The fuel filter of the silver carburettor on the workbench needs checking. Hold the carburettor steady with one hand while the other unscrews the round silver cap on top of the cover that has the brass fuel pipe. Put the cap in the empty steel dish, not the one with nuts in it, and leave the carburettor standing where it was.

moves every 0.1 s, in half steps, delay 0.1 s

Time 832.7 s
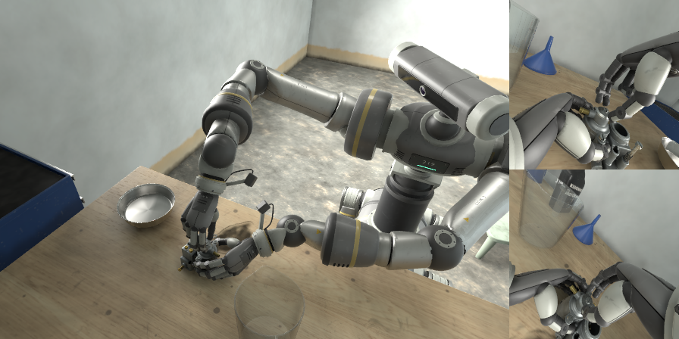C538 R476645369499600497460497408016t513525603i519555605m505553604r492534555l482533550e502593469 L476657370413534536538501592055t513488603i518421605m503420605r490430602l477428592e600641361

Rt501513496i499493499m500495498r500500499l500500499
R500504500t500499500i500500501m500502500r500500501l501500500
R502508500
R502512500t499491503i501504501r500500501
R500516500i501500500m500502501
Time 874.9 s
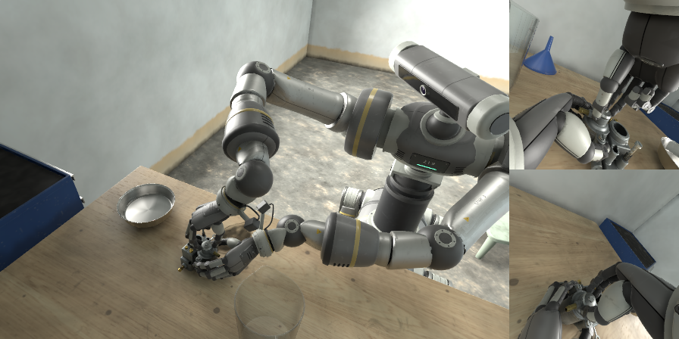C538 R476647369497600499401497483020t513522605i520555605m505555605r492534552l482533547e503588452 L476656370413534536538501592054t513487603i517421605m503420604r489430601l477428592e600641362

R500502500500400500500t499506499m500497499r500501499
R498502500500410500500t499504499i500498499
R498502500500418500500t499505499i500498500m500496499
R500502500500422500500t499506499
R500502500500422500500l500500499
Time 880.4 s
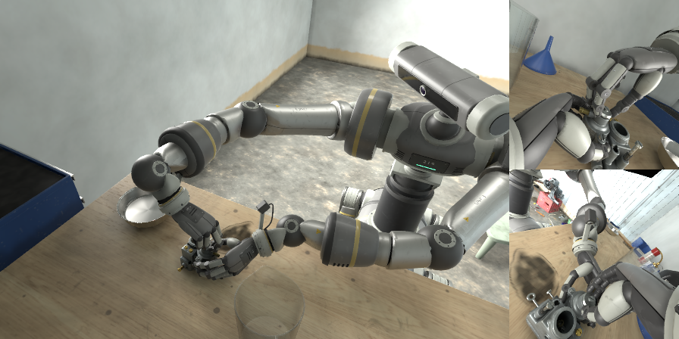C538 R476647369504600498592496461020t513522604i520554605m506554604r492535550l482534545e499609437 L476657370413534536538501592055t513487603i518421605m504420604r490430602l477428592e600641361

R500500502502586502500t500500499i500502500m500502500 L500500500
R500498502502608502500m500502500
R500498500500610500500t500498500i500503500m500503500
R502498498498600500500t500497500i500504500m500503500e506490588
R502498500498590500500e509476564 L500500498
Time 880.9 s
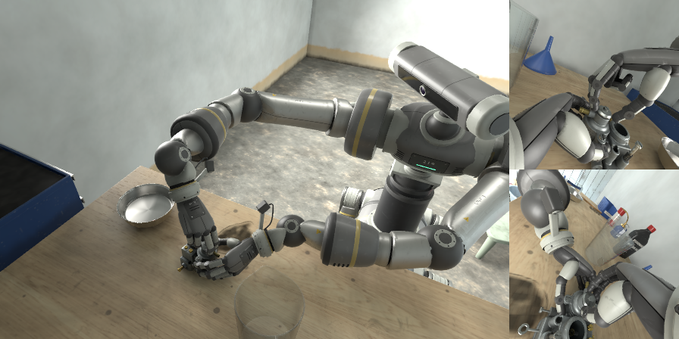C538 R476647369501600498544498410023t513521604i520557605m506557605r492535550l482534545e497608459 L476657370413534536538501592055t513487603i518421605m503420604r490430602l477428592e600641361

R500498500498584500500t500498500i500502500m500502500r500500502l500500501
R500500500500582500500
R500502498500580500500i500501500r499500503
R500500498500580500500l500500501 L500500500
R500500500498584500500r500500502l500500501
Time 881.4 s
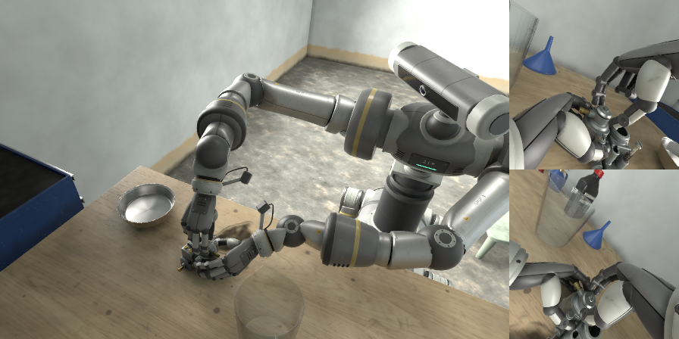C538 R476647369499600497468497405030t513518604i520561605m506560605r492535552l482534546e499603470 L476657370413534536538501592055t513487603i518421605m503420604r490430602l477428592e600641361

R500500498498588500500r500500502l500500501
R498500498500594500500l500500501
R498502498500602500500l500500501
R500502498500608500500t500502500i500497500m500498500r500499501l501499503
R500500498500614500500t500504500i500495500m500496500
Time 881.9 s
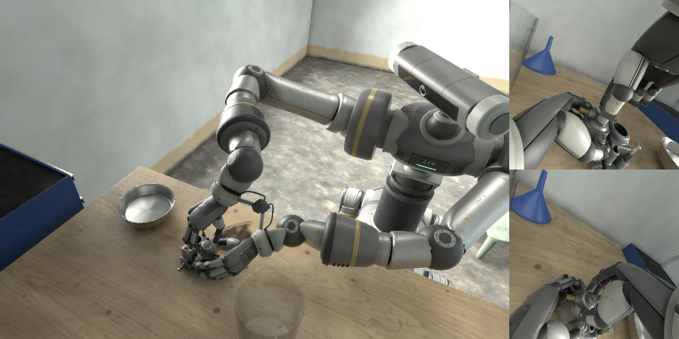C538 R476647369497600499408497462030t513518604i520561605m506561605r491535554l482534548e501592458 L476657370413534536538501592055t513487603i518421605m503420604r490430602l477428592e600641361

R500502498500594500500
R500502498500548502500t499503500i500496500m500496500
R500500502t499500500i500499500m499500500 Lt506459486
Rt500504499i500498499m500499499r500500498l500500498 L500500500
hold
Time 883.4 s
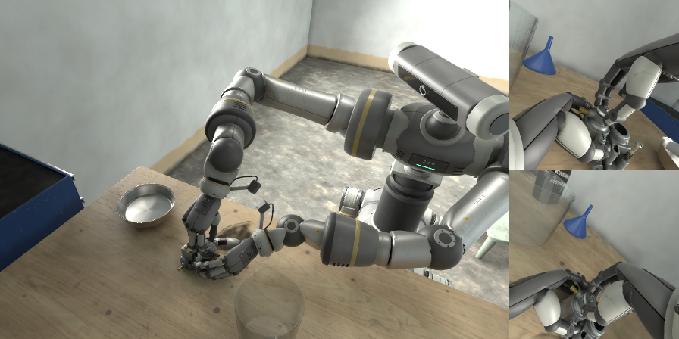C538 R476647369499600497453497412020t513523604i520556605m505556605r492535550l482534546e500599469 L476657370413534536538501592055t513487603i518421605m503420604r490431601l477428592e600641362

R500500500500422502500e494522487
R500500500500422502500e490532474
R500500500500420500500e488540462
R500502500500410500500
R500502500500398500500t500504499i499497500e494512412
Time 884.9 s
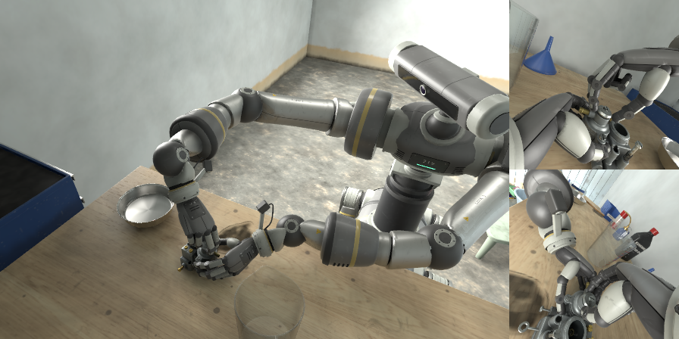C538 R476647369501600498547498412024t513521604i520557605m505558605r492535550l482534545e497607458 L476657370413534536538501592055t513488603i518421605m503420604r490431601l477428592e600641362

R502500498498584500500r500498503l500499503
R502500500500582500500
R500500500500580500500i500501500r500499503l501499503
R498500500498580500500e504472499
R500500498498582500500r500500502
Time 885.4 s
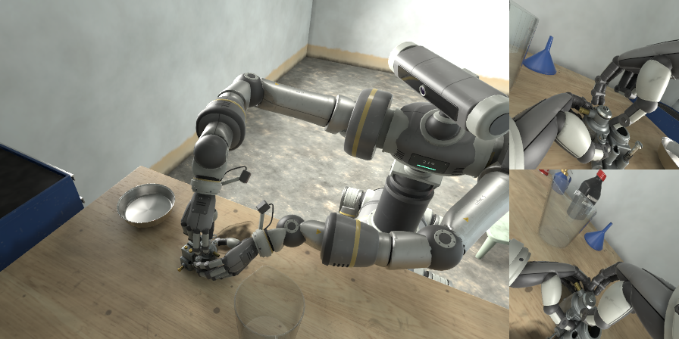C538 R476647370499600497471497404030t513518604i520560605m505561605r492534553l482533548e499602470 L476657370413534536538501592055t513488603i518421605m503420604r490431601l477428592e600641361

R500500498500584500500r500500502l500500501
R500502498500590500500
R498502498500602500500
R498500500498610500500t500501500i500499500m500498500 L500500500
R500502498498614500500t500504500i500496500m500496500
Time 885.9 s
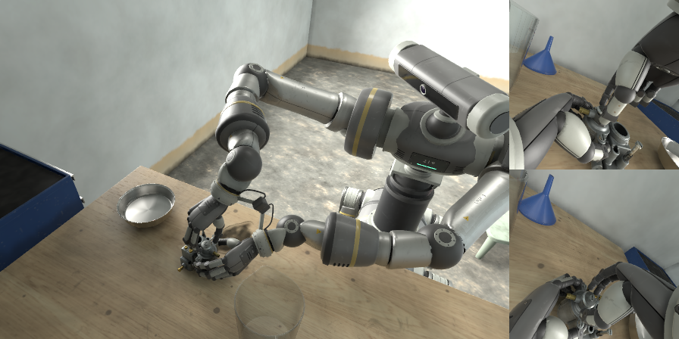C538 R476647370497600499410497457030t513518604i520561605m505561605r492534555l482533550e501591459 L476657370413534536538501592055t513488603i518421605m503420604r490431601l477428592e600640362

R502502498500602500500
R502500498500558500500i500496500m500496500
R500500500500518500500t500499500i500501500m500500501
Rt500503500i500499500m500498500r500500499l500500499
Rt500504499r500500497l501500498
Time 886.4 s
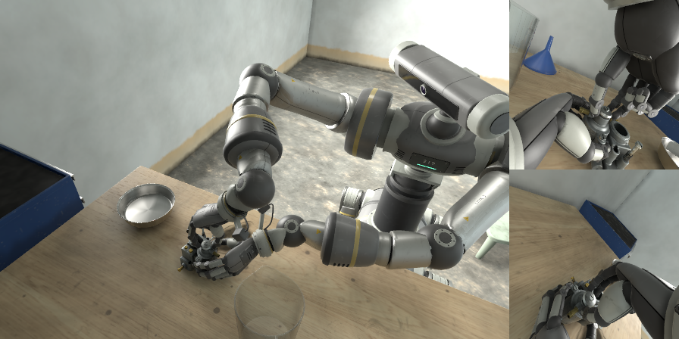C538 R476647370497600501403497524023t513521604i520557605m505557605r492534555l482533550e505585441 L476657370413534536538501592055t513488603i518421605m503420604r490431601l477428592e600640362

Rt500505499i500497500m500498499
R500500500t500505499m500497499l501500498
R498500500500466500500r500500498l500500498
R498500500500420500500
R500500502500394500500i500498499r500501498l500501499e477538604 Lm501519498r501503500
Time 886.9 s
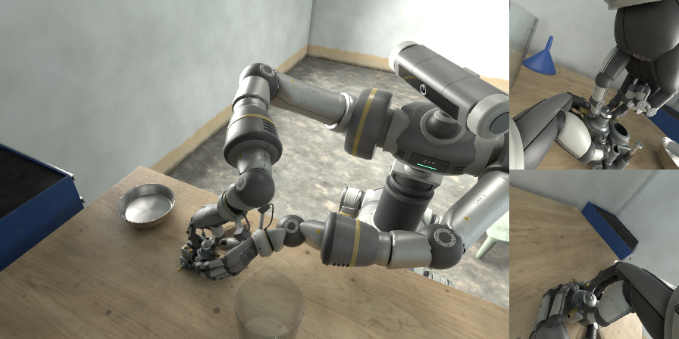C538 R476647369497600501401497514021t513523604i520556605m505556605r492534552l483533547e505585444 L476657370413534536538501592055t513488604i518421605m503420604r490431601l477428592e600640362

R500500500500386500500t500505499l500501499
R500500498500394500500t500504500m500499500
R500496500500406500500
R500498500500414500500m500498499
R500498500500418500500
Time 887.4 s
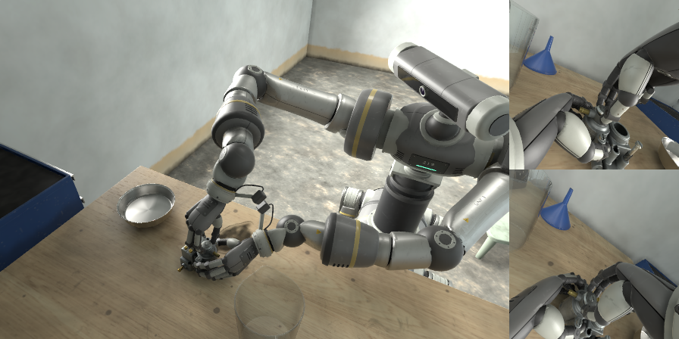C538 R477647369498600498432497427020t513523604i520556605m505556605r492535550l482534546e500596466 L476657370413534536538501592055t513487604i518421605m504420604r490430602l477428592e600641361

R500500500500420500500i499499500
R500500500500422500500
R500500500500420500500e491530482 Le502500500
R500500500500416500500e488540465
R500502500500410500500e488538449
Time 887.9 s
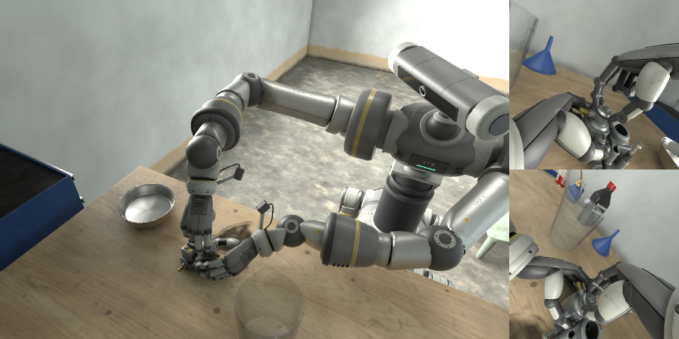C538 R476647369500600497499497400020t514523605i519556605m505556605r492535550l482534545e499603467 L476657370413534536538501592055t513487604i518421605m504420604r490430602l477428592e600641361

R500502500500400500500
R500502498500392500500t499505499
R500502498500388502500t498506498i500497500m500497500
R502500498500400502500t499504499i500498500m500498500
R502498498500440500500t500501500i500499500m500499500
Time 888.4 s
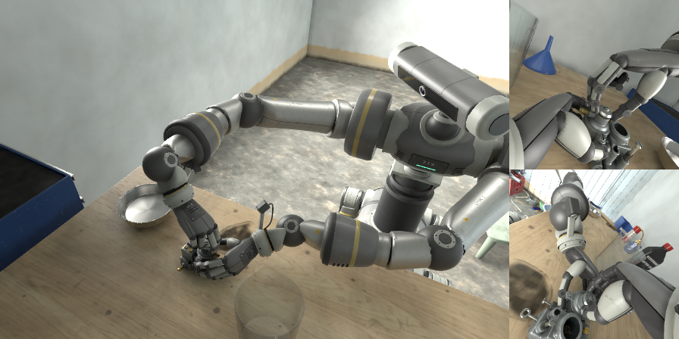C538 R476647370503600498580497440020t514523605i519556605m505555605r492535550l482534545e498608446 L476657370413534536538501592055t513487604i518421605m504420604r490430602l477428592e600641361

R502498498502494500500t501500500i500501500m500501500
R500500502502554502500t501500500i500502500m500502500e487504567
R500498502502596502500t500499500i500503500m500502500
R500498502500610500500m500503500
R500498500500608500500t500497500i500504500m500504500
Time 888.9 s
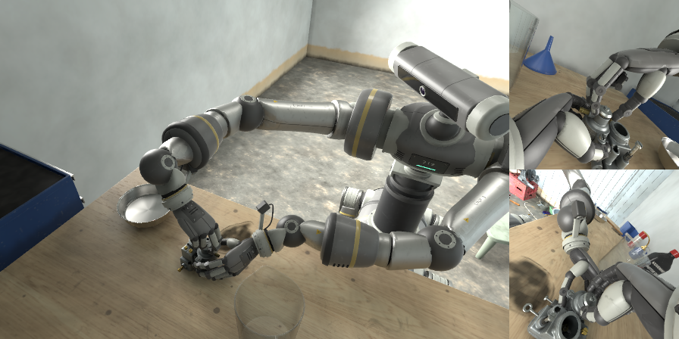C538 R476647369502600498572497431023t514521605i519557605m505557605r492535550l482534545e497608449 L476657370413534536538501592055t513487604i518421605m504420604r490430602l477428592e600641361

R500498500498598502500t500496500i500502500r500500501e506480576
R502498500498588502500i500502500r500500502l500500501
R502500500498582500500t499498500r500499502l500499503e508478538
R500502498498580498500t499500500r500499503
R500500498500580498500i500501500l500499503
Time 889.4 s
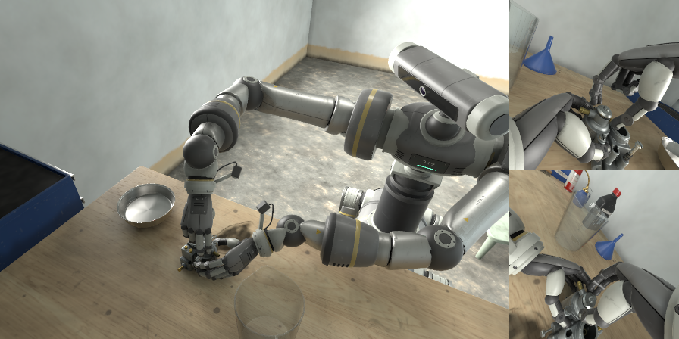C538 R476647369499600497492497400031t514517605i519560605m505561605r492534552l482533547e499604469 L476657370413534536538501592055t513487604i518421605m504420604r490430602l477428592e600641361

R500500500500582500500
R500500500500586500500r500500502
R500500500500588500500
R498500498500598500500
R498500498500608500500t500502499m500499500
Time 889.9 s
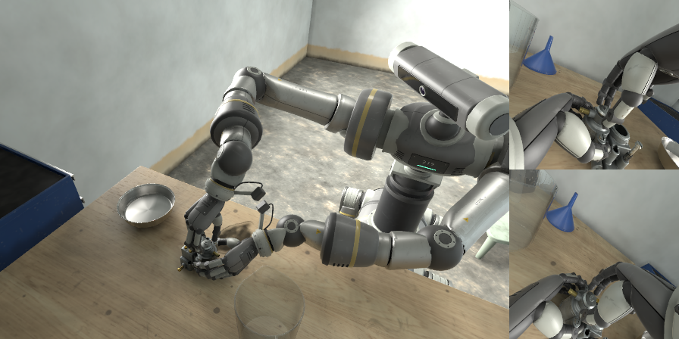C538 R477647370498600498425497434031t513517605i520561605m505561605r492533555l482532549e500596465 L476657370413534536538501592055t513487604i518421605m504420604r490430602l477428592e600641361

R500502498500614502500t500506499i500496500m500496500
R500502498500612502500t500506500m500495500
R500500498498576502500t500504500i500496500 Li498531496r500504499
R502500498498532500500t500499500i500501500m501500500
R500500502t500504499i500499500m500499499r500501499l500501499
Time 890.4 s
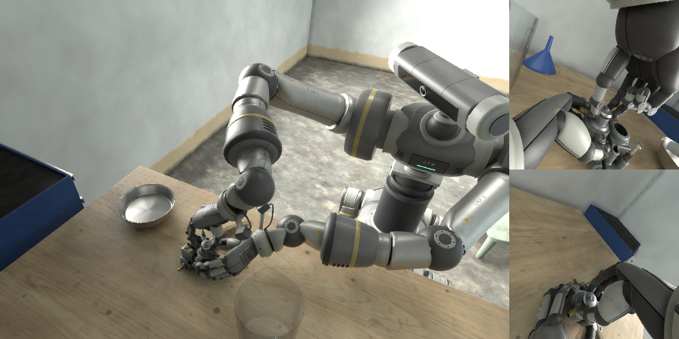C538 R476647369496600501402496521022t513522605i519557605m505557605r492533555l482532550e505586442 L476657370413534536538501592055t513487604i518421605m504420604r490430602l477428592e600641361

Rr500500497l501501498
R500500500502496500500t500506499i500497500m500497499
R500500500500460500500l501500498
R498500502500416500500m500497500r500500498l500500498
R497500504500392500500i500498499e474544605
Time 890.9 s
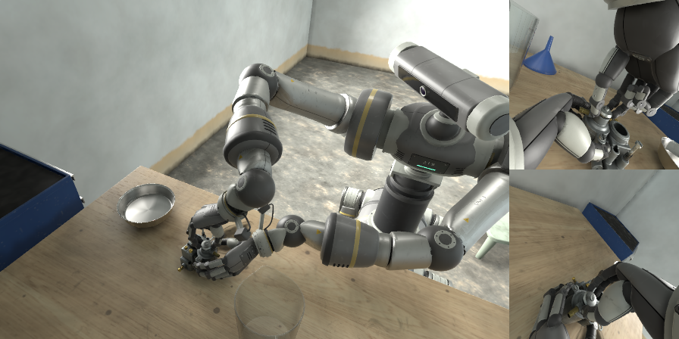C538 R477647369497600501401497513021t513523604i520557605m505556605r492533553l483533547e504586444 L476657370413534536538501592055t513487604i517421605m504420604r490431601l477428592e600641361

R500500500500386500500t500505499r500501498
R500500500500394500500t500506499i500497500l500501499
R500498500500406500500i500497500m500497499
R498498500500414500500t500505499r499501499
R498500500498420500500
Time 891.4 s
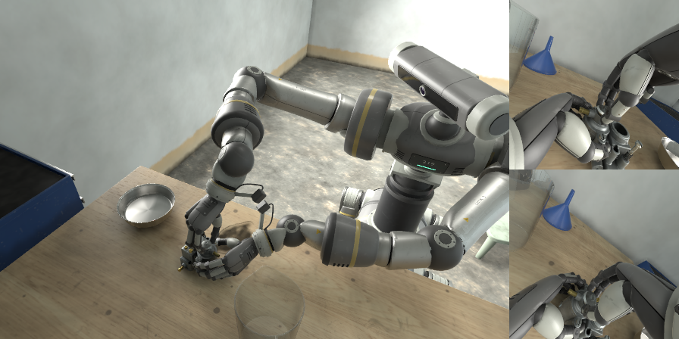C538 R477647369498600498433497426020t513524604i520556606m505555605r492534550l482534545e500597467 L476657370413534536538501592055t513487604i517420604m504420604r490431601l477428592e600641361

R500500500498422500500
R500500500500422500500t500504499m500498499
R500500498502418502500e492530476
R500500498500416502500e488538463
R500500500500410500500e489536447
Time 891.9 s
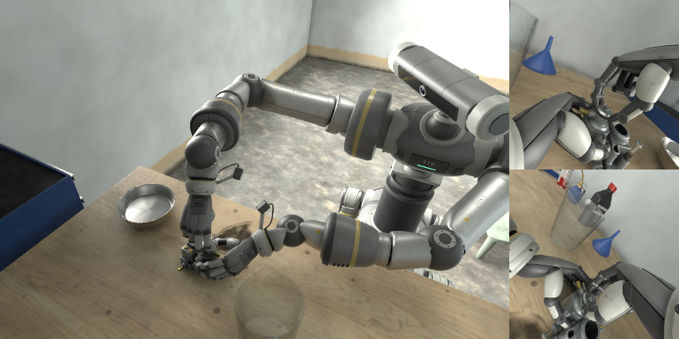C538 R476647369500600497501497400020t513523604i520556605m505555605r491535550l482534545e499604467 L476657370413534536538501592055t513487604i517420604m504420604r490431601l477428592e600641361

R500500500500400500500
R502502498500392500500t499505499
R502502498500386500500 Li500531497m500519498r500503500
R502502498502402500500t499503499i500499500m500499500
R502500498502446500500t501501500i500501500m500499500
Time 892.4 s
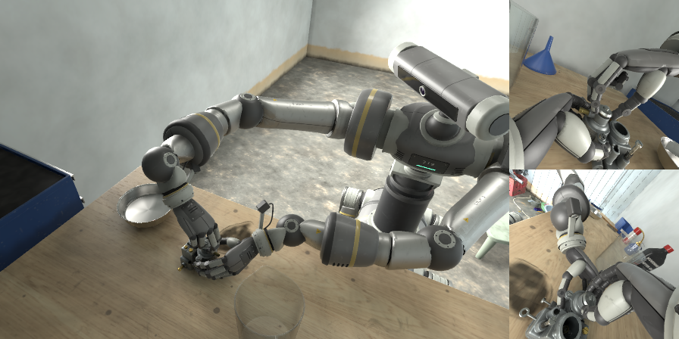C538 R476647369503600498581496442020t513523604i520556605m505555605r491535550l482534545e498608445 L476657371413534536538501592055t513487604i517421605m504420605r490431601l477428592e600641361

R500498500502500502500t501500500m500501500
R497498504502558502500t501500500i500502500
R500498502502598502500t500499500i500502500m500502500e484502617
R502498502500612502500i500502500m500502500
R500496500498608502500t500496500i500505500m500504500
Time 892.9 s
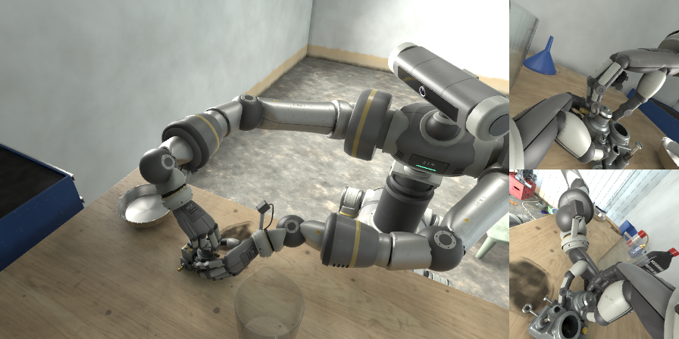C538 R476647369502600499571497430023t514521605i520557605m505557605r491535550l482534545e497608450 L476657370413534536538501592055t513487604i518421605m504420605r490430601l477428592e600641361

R500498500498596500500e508476574
R500500498498586500500r500500501l500500501
R502500500498582500500i500501500r500500502l500499502
R502502500500580498500t499500500r500500503l500499503
R500500500500580500500i500499500
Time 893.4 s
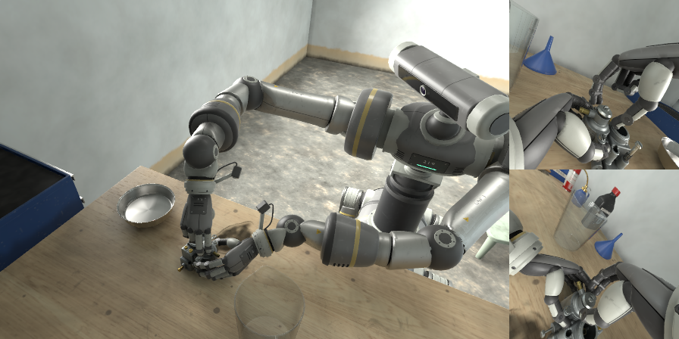C538 R476647369499600497491497400031t513518605i520562605m505561605r491535551l482534546e499604469 L476657370413534536538501592055t513487604i518421605m504420605r490430601l477428592e600641362

R500500498500582500500l501499502
R500500498498586500500r500500502l501499502
R498500498498590500500l500500501
R498500498500598500500l500500501
R498500500500606500500t500501500i500499500m500499500r500499501
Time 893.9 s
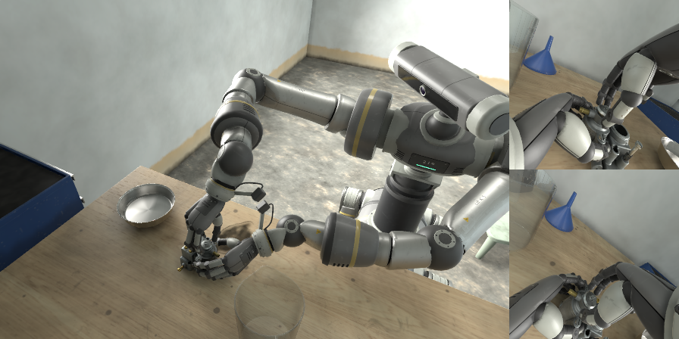C538 R477647369498600498424497436030t513518605i520561605m505561605r491535554l482533549e500597465 L476657370413534536538501592055t513487604i518421605m504420605r490430601l477428592e600641361

R500502498500610500500t500505500i500495500m500496500r500499501
R500502498500610500500
R500500498500576502500t500502500i500498500m500498500
R502500498500532502500t500505499i500498500m500498500r500500499l500500499
R500500502t501506498i499498499m500498499r500500497l501500498
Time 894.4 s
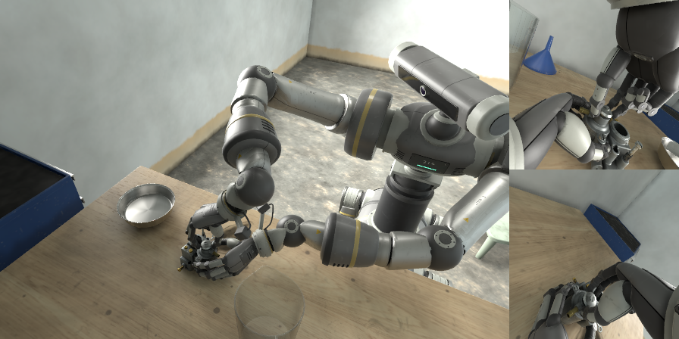C538 R476647369497600501402497521023t512521605i520557605m505557605r492534555l482533550e504587442 L476657370413534536538501592055t513487604i518421605m504420605r490430601l477428592e600641362

Ri499497499
R500500500500496500500t500506499m500498499l501500498
R498500502500460500500r500500498l500500498
R498498502500416498500t500505499r500500498
R499498504500392498500i500498500l500501498
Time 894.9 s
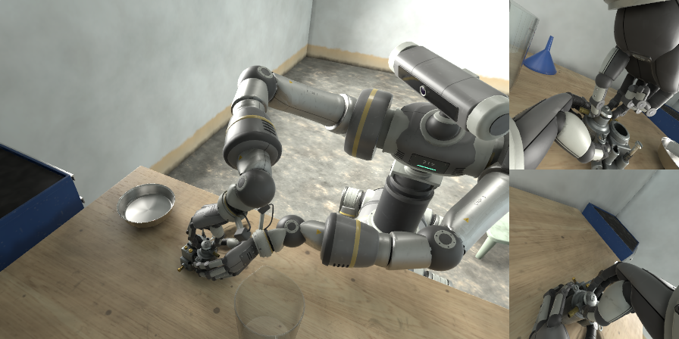C538 R476647369496600500401496513021t513523604i519556605m505556604r492534552l482533547e504587444 L476657370413534536538501592055t513487604i518421605m504420605r490430601l477428592e600641361

R500500500500386500500m500499500r500501498
R500500500500394502500
R500500500498406500500i500497499l500501499
R500500500498414500500m500498500
R498498500500418500500
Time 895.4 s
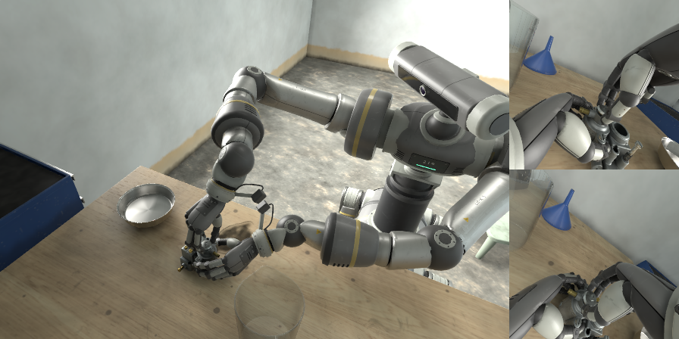C538 R476647369498600498433497426020t513523604i520556605m505556605r492535550l482534545e500597467 L476657370413534536538501592055t513487604i518420605m504420605r490430601l477428592e600641361

R498500500500420500500
R498500500500422502500
R500500500500420502500e491530478
R500500498500416500500e488540463
R500500500500408500500t498505499e489538447
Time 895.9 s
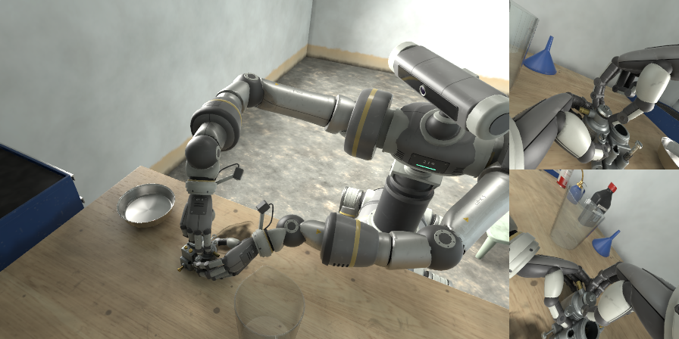C538 R476647369500600497501497400020t513523604i520556605m505556605r492535550l482534545e499604467 L476657370413534536538501592055t513487604i518420605m504420605r490430601l477428592e600641362

R500500500500400500500
R502502498500392500500t498503500i500498500m500500499
R502502498500386502500t498504499r500500501l500500501
R502500498500402500500t499503500i500499500
R502498498502446500500t501500500i500500499m500499501r500500499l501500500
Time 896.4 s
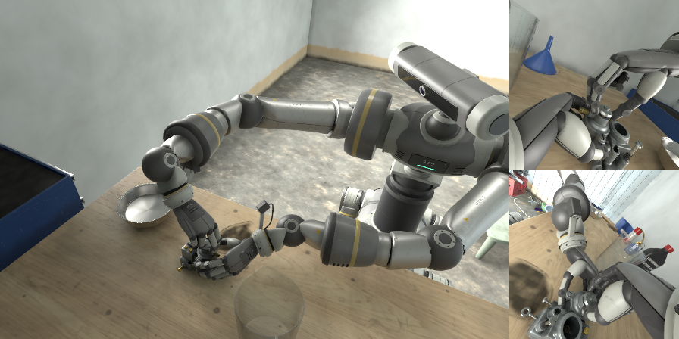C538 R476647370503600498581496442020t512523604i520556605m505556605r492535550l482534545e498608445 L476657370413534536538501592055t513487604i518420605m504420605r490430601l477428592e600641361

R500498500502500502500t501500500i500501500m500500501r500500499l500500499
R498498502502558502500t501500500i500502500m500501501
R498498502502598502500t500500499i500502500m500502500e485504615
R500498502500612500500t500499500i500502500m500502500
R502496500498608502500t500497500i500503500m500504500
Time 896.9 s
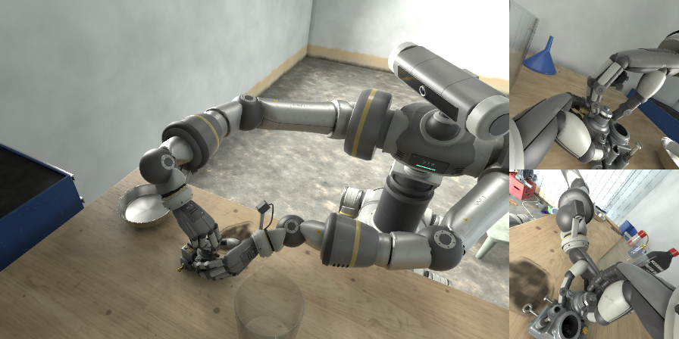C538 R476647369502600499571498430023t513522605i520557605m505557605r492535549l482534545e497608450 L476657370413534536538501592055t513487604i518420605m504420605r490430601l477428592e600641361

R502498498498596502500t500497500m500503500e508478576
R502498498498586500500r500500502l500500501
R500500500498582498500t500498500m500501500r500499502l501499503
R500502500500580500500i500501500r500498503
R500500500500580500500r500499503l500500502
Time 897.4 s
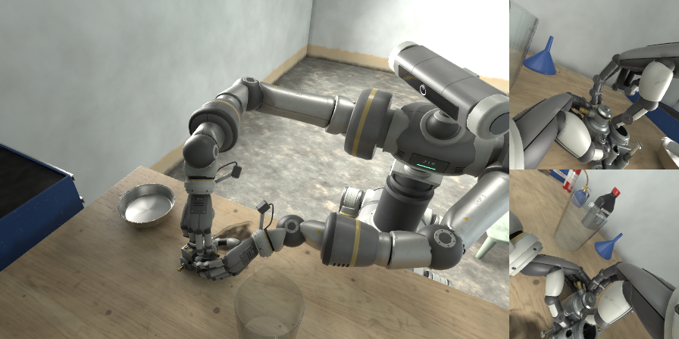C538 R476647369500600497491497400029t512519604i520560605m505560605r492534551l482534546e499605469 L476657370413534536538501592055t513487604i518420605m504420605r490430601l477428592e600641362

R500498498500582500500r500500502l500500501
R500500500500586500500r500500502l500500501
R500502498498590500500l500500501
R500502498498598500500l500500501e506450438
R498500498500606500500t500501500m500499500r500501502l500499502
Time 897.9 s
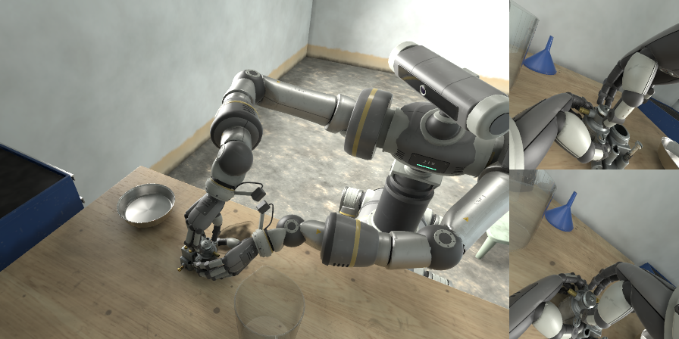C538 R477647369498600498424497436030t512518604i520561605m505561605r492533554l482533548e500598465 L476657370413534536538501592055t513487604i518420605m504420605r490430601l477428592e600641362

R498500498500610500500t500505500i500497501m500495500
R500502500500610500500r500501501
R500502500500576502500t500505500i500496500
R502500498500532502500i500498499
Rt501505499i500498499m500498499r500500498l501501498
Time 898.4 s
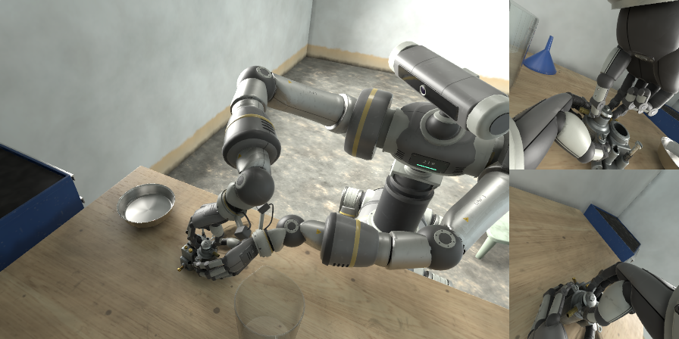C538 R476647369497600501402497521023t512522605i520558606m505556605r492534556l482532550e504587442 L476657370413534536538501592055t513487604i518420605m504420605r490430601l477428592e600641362

R500500500t501503499m500499499
Rt501504499i500498500m500497499r500500497
Rl500500498 Lt506459486i498531496r500504500
R498500500500484500500t500504499r500500498
R498500500500444498500
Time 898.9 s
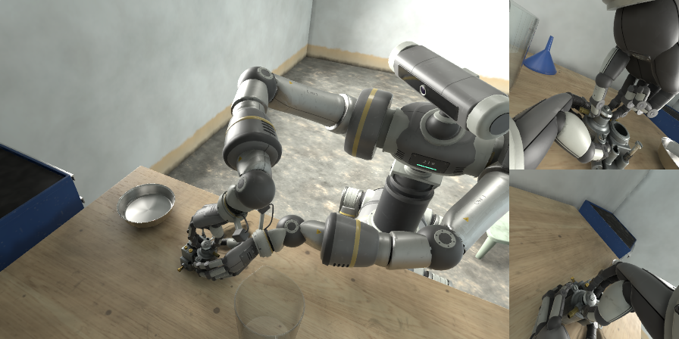C538 R476647369496600501403496524021t513523604i520556605m505555605r492534553l482533548e504587441 L476657370413534536538501592055t513487604i518420605m504420605r490430601l477428592e600641362

R500498500500410498500m500499500r500501499
R500498502500398500500 Lm500519497r500501500
R500500500500400500500
R500500500500402500500
R500500500500406500500 Lt504459486r500503500
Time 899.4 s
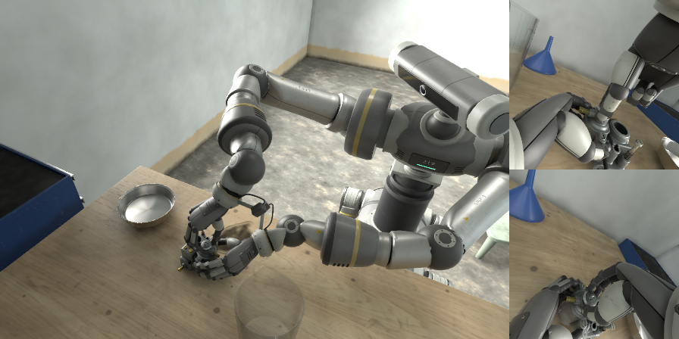C538 R476647369498600499413497452020t513523604i520556605m505555605r492535551l482533547e501594460 L476656370413534536538501592054t514487604i517420604m503420605r490430601l477428592e600641362

R500500500500412500500
R500500500500418500500e497532520
R498500500500420500500i499498500m500497499
R498500500500420500500 Lt503459486r500501500
R500500498500420502500e493522479
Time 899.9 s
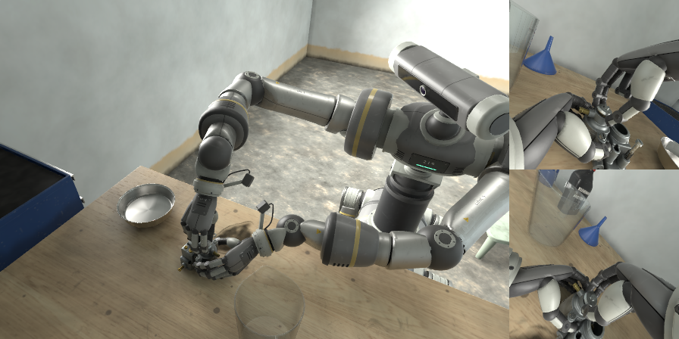C538 R476647369500600497474498403020t513523604i520556605m505555605r492535551l482533547e499602469 L476657370413534536538501592054t514487604i517420604m503420605r490431602l477428592e600641361

R500500498500412500500e490528460
R500500500500408500500 Lr500503500
R502498498498434500500
R504496499500472500500t498503500i501498499m501499500
R500490500500494500500t500503500m500499500
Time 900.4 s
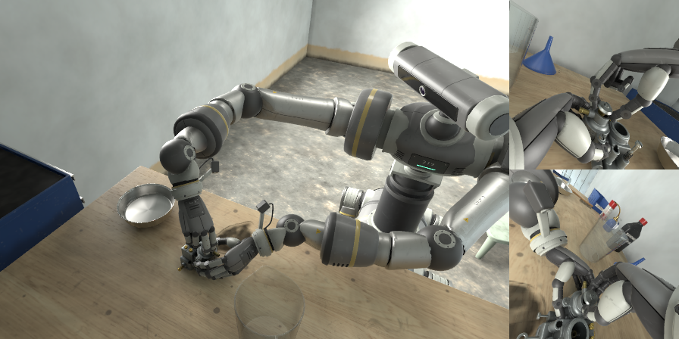C538 R476647369502600497545496411018t513524604i519556605m505553605r492535551l482533547e497606459 L476656370413534536538501592055t513487604i517421604m503420604r489430602l477428592e600641361

R500482500t501503500i500499500
R500478500m500501500
R500474500t501500500
R500476500i500499500m500499500
R500480500m500499500r500500501l500500501
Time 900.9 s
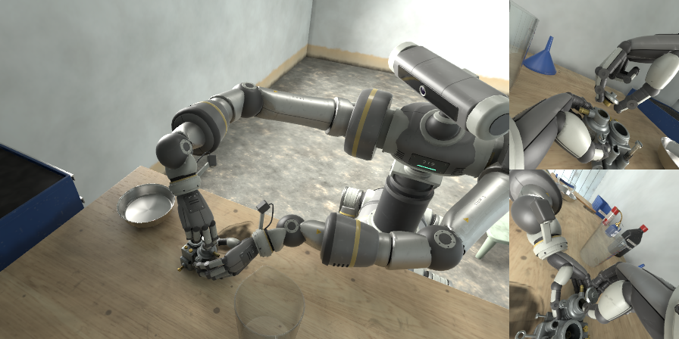C538 R476642369502600497548496412015t513527604i519555605m505553605r492535551l482533547e498605458 L476656370413534536538501592055t513487604i517421604m503420604r489430602l477428592e600641361

R500488500
hold
Rr500499501
Rl500500501
hold
Rr500500501
R500500498
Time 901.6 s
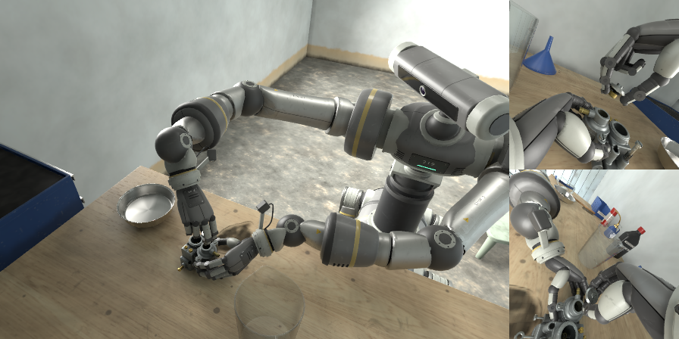C538 R476639369502600497548496412015t513526604i520555605m505552605r492534553l482533548e498604458 L476656370413534536538501592055t513487604i517420604m503420604r489430602l477428592e600641361

hold
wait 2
R493498505500510500500 Lt501474495i500519500m501512499r500502500
R486494514500520500500 Lt500496500i500503500m500502500r500501500
R473492526500534500500 L502500498t500501500i500499500m500499500r500499500
R463494538500544500500 Ll500499500
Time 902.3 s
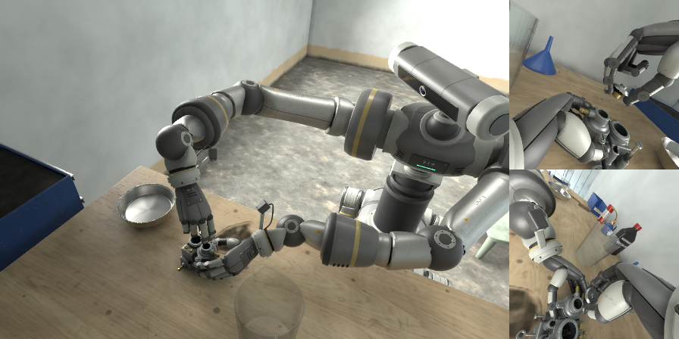C538 R475638371502600497541496409015t513526604i520555605m505552605r492534554l482533549e498604460 L476657370413534536538501592055t513487603i518420604m503419604r489430602l477428592e600641361

R449494552500552500500 Lt501501500i499500500m500499500r500499500l500498500
R437496564500560500500 L500500500t500502500i499500500r500499500l500498500
R432500568500560500500 Lt501505500i499497500m500496500r500496500l500498500
R434504568500558500500 L502500500t500513500i500494500m500493500r500490500l500494498
R434508568500556500500 Lt500520500i501493500m500493501r500487500l500491496
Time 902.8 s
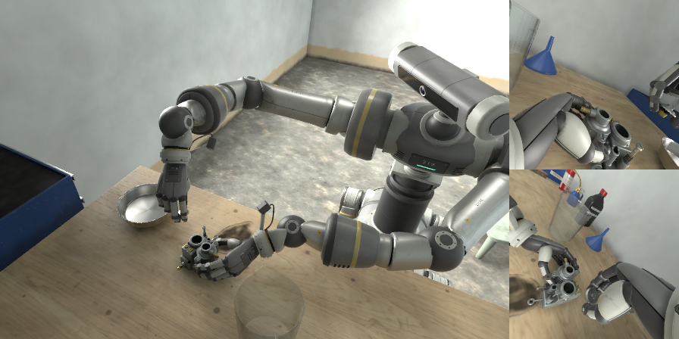C538 R461637385500600496493496400015t513526604i520555605m505552605r492534554l482533549e499608475 L476657370413534536538501592060t513490603i517417604m503417605r489428602l477425592e600641361

R432512570500556500500 Lt500518500l500492496
R432520568502558500500 L500500498r500491500
R434528566502560500500 L502500498t500503500r500494500l499494497
R439538561500562500500 Li500501500l499494497
R446550556500564500500 L502500500l499494497
